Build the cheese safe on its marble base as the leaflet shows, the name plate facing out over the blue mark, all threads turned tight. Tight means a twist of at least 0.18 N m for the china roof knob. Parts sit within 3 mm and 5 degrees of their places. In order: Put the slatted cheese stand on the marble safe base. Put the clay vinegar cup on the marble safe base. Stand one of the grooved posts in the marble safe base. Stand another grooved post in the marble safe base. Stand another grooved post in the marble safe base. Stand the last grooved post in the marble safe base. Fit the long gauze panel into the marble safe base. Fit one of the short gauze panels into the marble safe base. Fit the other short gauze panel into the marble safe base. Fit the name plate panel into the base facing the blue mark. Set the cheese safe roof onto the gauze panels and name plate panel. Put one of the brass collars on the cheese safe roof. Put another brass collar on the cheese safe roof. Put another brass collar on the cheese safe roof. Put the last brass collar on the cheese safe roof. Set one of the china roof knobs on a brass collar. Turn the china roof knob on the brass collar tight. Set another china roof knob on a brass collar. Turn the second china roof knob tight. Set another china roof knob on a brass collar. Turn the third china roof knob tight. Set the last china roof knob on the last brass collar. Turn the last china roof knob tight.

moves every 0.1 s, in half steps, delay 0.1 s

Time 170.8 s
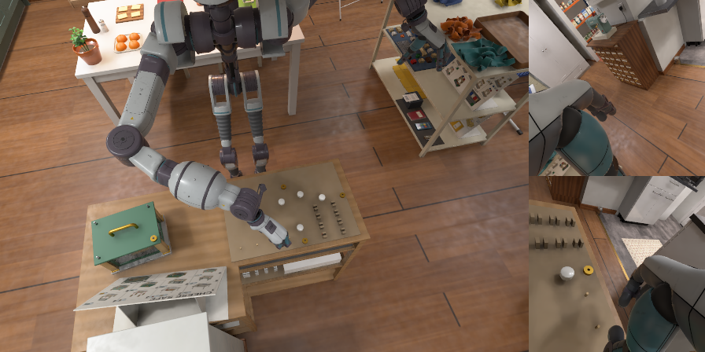C559 R503785354491599507581511443018t524531633i525585635m508554593e383705410 L648703496500600500404500528119t522514652i530370654m506370654e592645617

R612528506499480498500e609524496
R598530506500484500500e599524503
R570528502497488499500
R543526501497492499500
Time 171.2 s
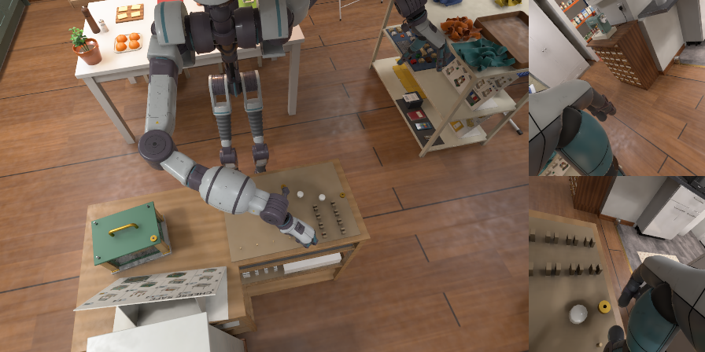C559 R527791356490599506589512455018t524531633i525585635m508554593e407710409 L648703496500600500404500528119t522514652i530370654m506370654e592645616

R518518500
hold
hold
hold
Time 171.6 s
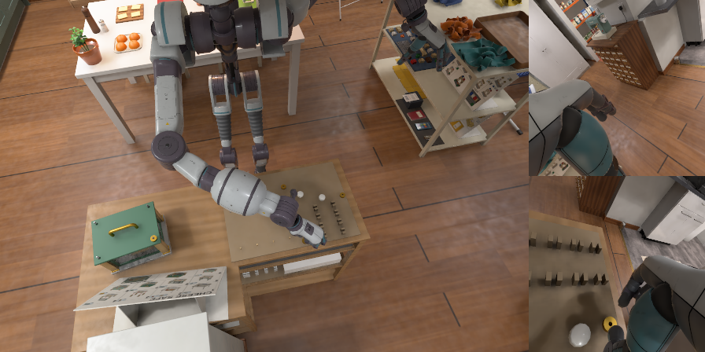C559 R533795356490599504590511459018t524531633i525585635m508554593e413713410 L648703496500600500404500528119t522514652i530370654m506370654e592645617

hold
hold
R500518500
R499536498
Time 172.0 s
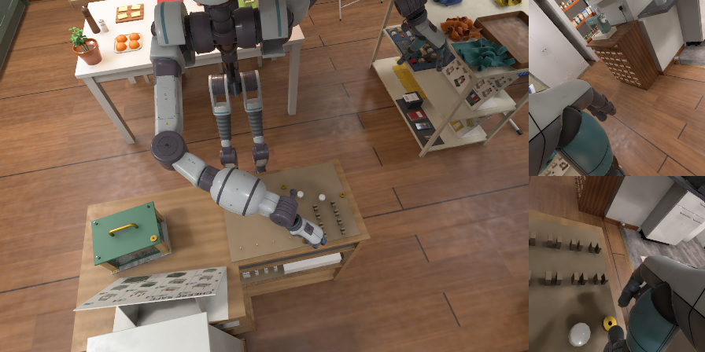C559 R533795356490599504590511458018t524531633i525585635m508554593e413713410 L648703496500600500404500528119t522514652i530370654m506370654e592645617

R498540501
R500528500
R502514499
hold
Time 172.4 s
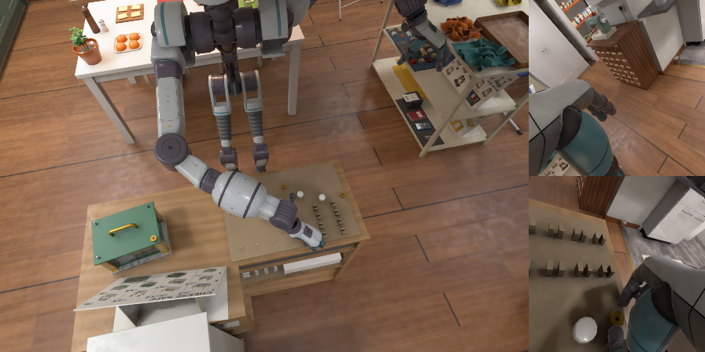C559 R533802356490599504590511458018t524531633i525585635m508554593e414717411 L648703496500600500404500528119t522514652i530370654m506370654e592645617

hold
Ri500501500
Rt500501500i500499500
Rt500504500i501495501
Rt500505500i500496501
Ri501495500
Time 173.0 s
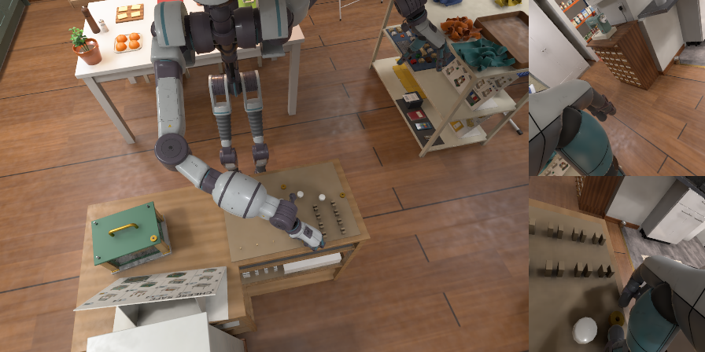C559 R533802356490599504590511458016t524532633i526584635m508554593e415718411 L647703496500600500404500528119t522514652i530370654m506370654e592645617

Ri501495500
R498502501t500502500i501495500
Rt500497500i500495500
Rt500496500i500495500
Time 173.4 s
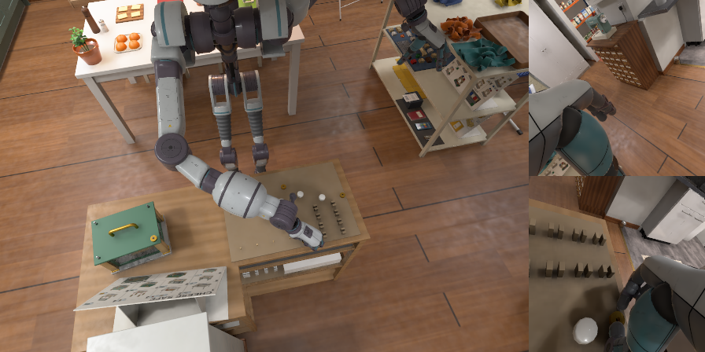C559 R533802356490599504590511458009t524536633i527578635m508554593e415718411 L648703496500600500404500528119t522514652i530370654m506370654e592645617

Ri500495500
Ri501495500
Ri501495500
Ri501495500
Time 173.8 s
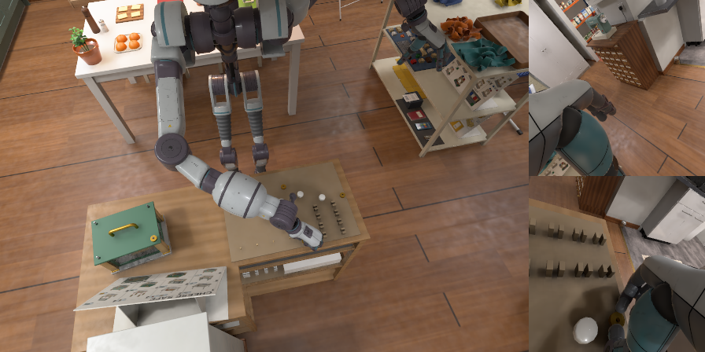C559 R533802356490599504590511458010t524533633i527572636m508554593e415718411 L648703496500600500404500528119t522514652i530370654m506370654e592645617

Ri500498500
Rt500503499i500499498m500500499
Rt500505499i500498498m500500496
hold
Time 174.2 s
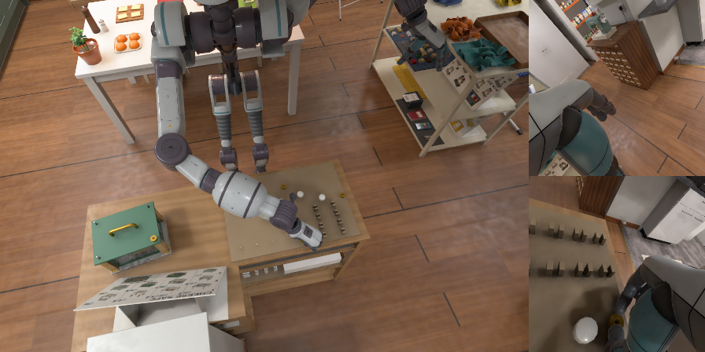C559 R533802356490599504590511458009t524533633i527570636m508554593e415718411 L648703496500600500404500528119t522514652i530370654m506370654e592645617

Ri501495498m500500496
Ri501494497m500500496
Rt500502498m500500496
Rm500500496
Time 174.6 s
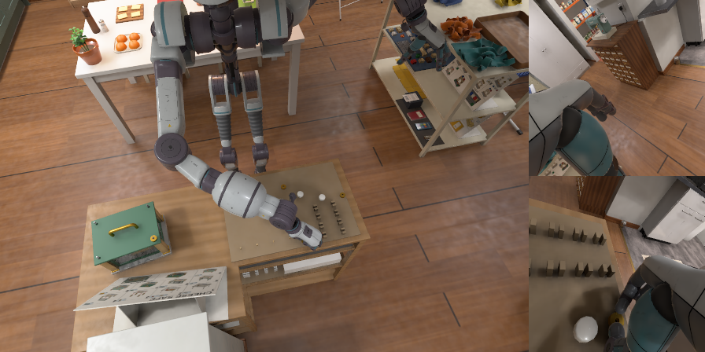C559 R533802356490599504590511458007t525535634i527572636m509555587e414717411 L647703496500600500404500528119t522514652i530370654m506370654e592645617

hold
Rm500500496
R500494500
R498484501m500500496e495484494
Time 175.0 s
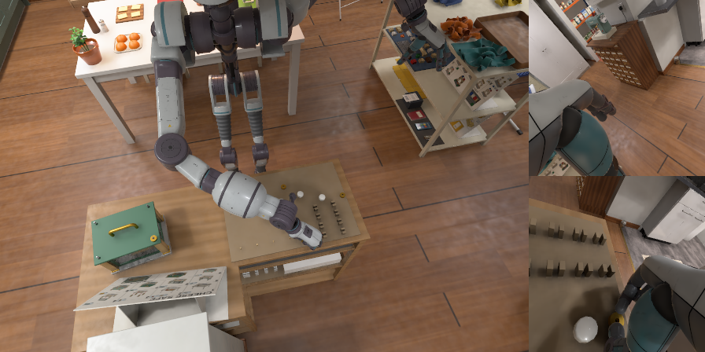C559 R533802356490599504590511458008t525535634i527572636m509555583e414717411 L647703496500600500404500528119t522514652i530370654m506370654e592645617

R493464499
R481448498500504500500m500501498
R448446494500510500500
R414450488500514500500e411466490
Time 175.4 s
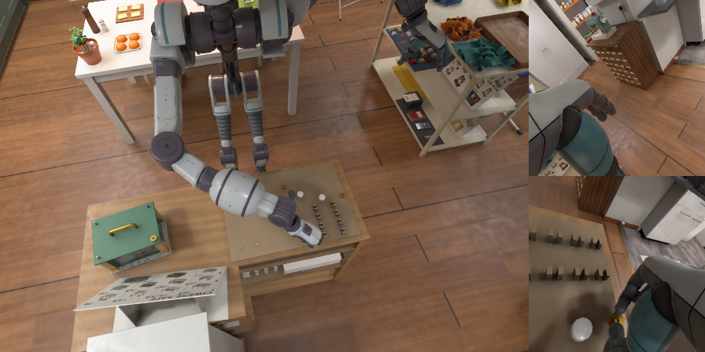C559 R531796356490599504590511457008t525535634i527572636m509555579e411713409 L648703496500600500404500528119t522514652i530370654m506370654e592645617

R388458483500516500500e389466496
R377466484502518499500e385472505
R372470484502520499500e384476512
R372470484502520499500e387478519
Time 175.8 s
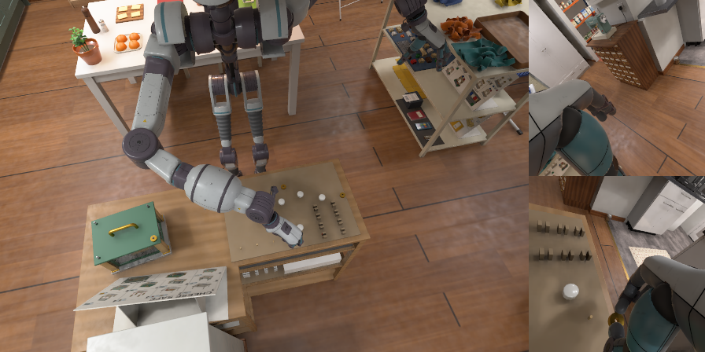C559 R509786353491599504584510447008t525535634i527572636m509556579e389706409 L647703496500600500404500528119t522514652i530370654m506370654e592646617

R372470484500520500500e391478524
R374468483500520500500e396476528
R372472484503520501500e401478530
R372470484503520501500e406478535
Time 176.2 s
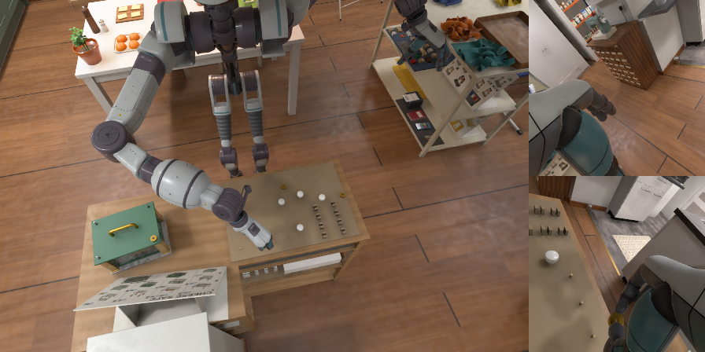C559 R483780350492600505576509435008t525535634i527572636m509556579e365702414 L648703496500600500404500528119t522514652i530370654m506370654e592645617

R372470484503520501500e410478539
R374468483500520500500e414476542
R374472483500520500500e417478545
R374472483501520502500e422480546
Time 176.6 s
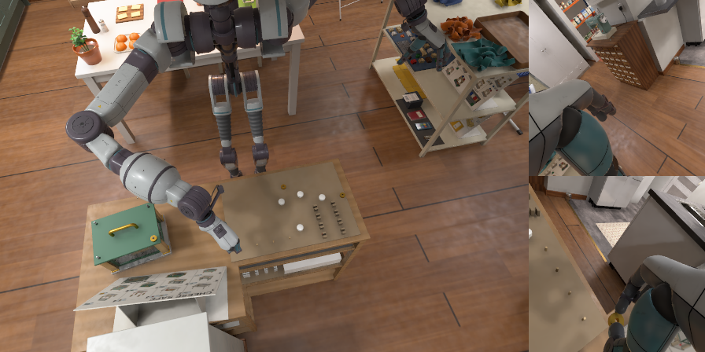C559 R455773346494600507565509425008t525535634i527572636m509556579e345697422 L647703496500600500404500528119t522514652i530370654m506370654e592645617

R374468483503520501500e428478548
R374470483503520501500e433480550
R374468483500520500500e438480550
R375470485500520500500e440480551
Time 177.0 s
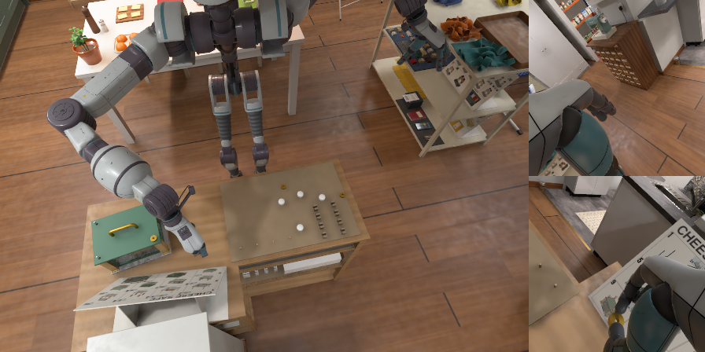C559 R428767343495600508553510416008t525535634i527572636m509556579e329693433 L647703496500600500404500528119t522514652i530370654m506370654e592645617

R375472485501520502500e446482548
R374474483503520501500t498502498e452484548
R372478484503520501500e457488545
R371482482501520502500e460490546
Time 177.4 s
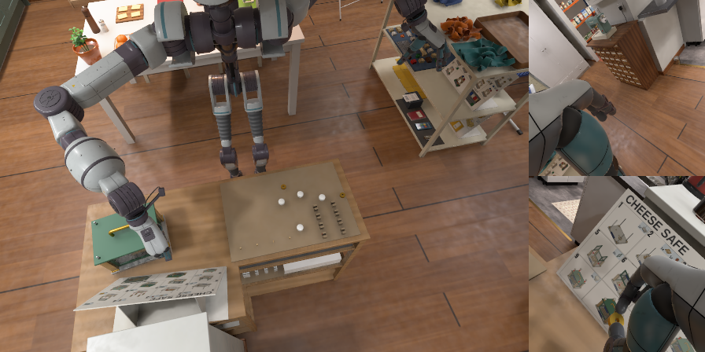C559 R402761340496599509540510409008t525535634i527572636m509556579e317689444 L647703496500600500404500528119t522514652i530370654m506370654e592645617

R370492485501520502500e465494542
R371492482500520500500e468492540
R371496482501520502500e473494535
R371494482501520502500e477496531
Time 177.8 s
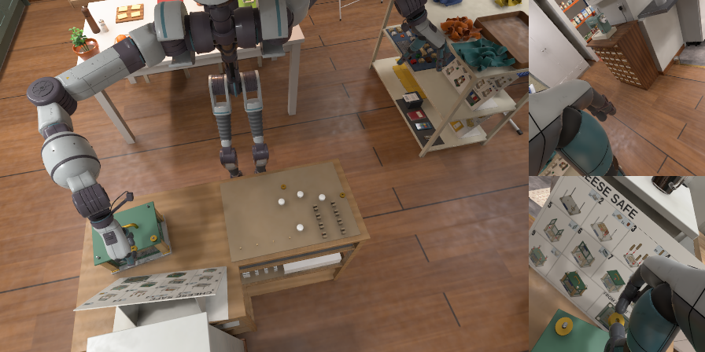C559 R374759336497599511526511404008t524535633i527572636m509556579e309687453 L648703496500600500404500528119t522514652i530370654m506370654e592645617

R379498485501520502500e482500527
R394498487501518502500e487498520
R424512490501512502500e494500510
R457520494499506503500
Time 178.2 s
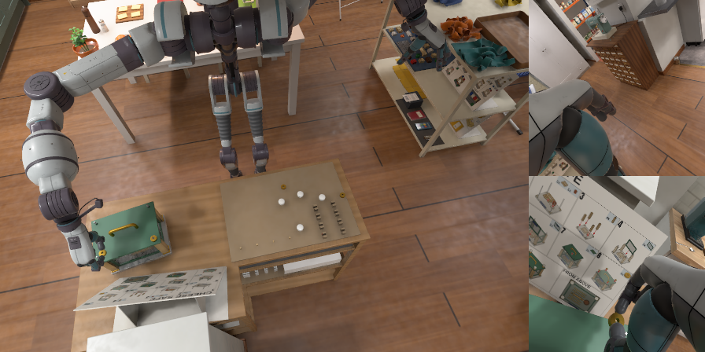C559 R348758333499599512512512401008t524535633i527572636m509556579e305687459 L647703496500600500404500528119t522514652i530370654m506370654e592645617

R483516497
hold
hold
hold
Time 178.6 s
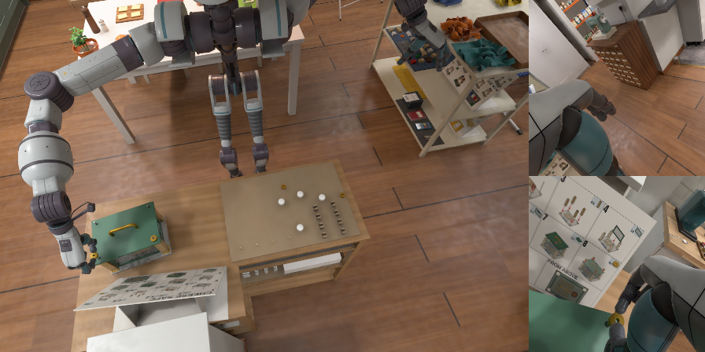C559 R342760332498599512509512401008t524535633i527572636m509556579e305687460 L647703496500600500404500528119t522514652i530370654m506370654e592645617

R503508501499502498500
R502514499
R502514499499500498500
R502512499
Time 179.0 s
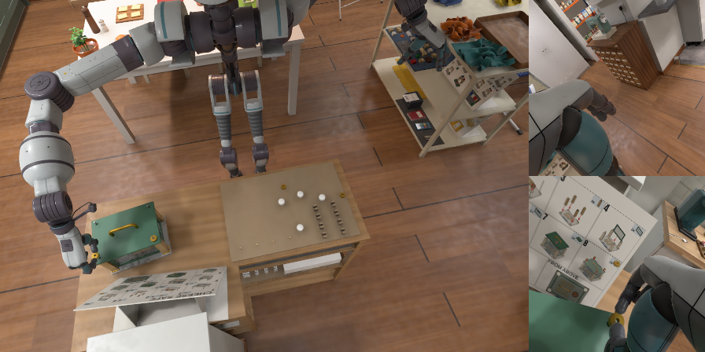C559 R343762332499599511509511401008t524535633i527572636m509556579e305688460 L648703496500600500404500528119t522514652i530370654m506370654e592645617

R500512500
R500514500
R500516500
R500518500
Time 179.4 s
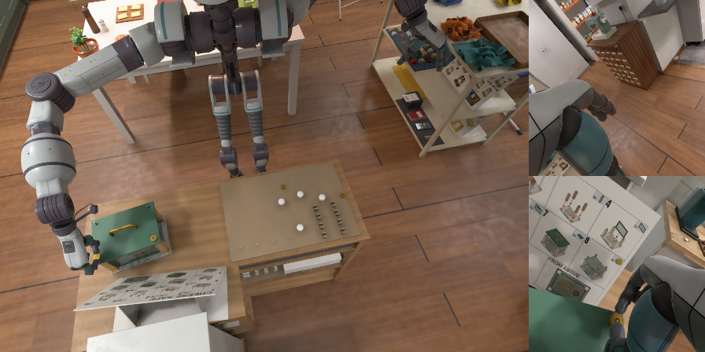C559 R343765332499599511509511401008t524535633i527572636m509556579e305689460 L648703496500600500404500528119t522514652i530370654m506370654e592645617

hold
hold
hold
R501502502t499502499i501495497
Rt500501500i501498499
